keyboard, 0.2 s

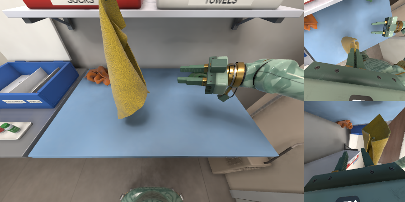R 104 204 287, -90 24 36, -32 21 -93, 40. L -83 10 259, 25 96 15, 79 -11 -60, 4. Base. Head 0 50. Camera 1229, 0 77 64, 100 0 0

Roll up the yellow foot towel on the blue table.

L> x4
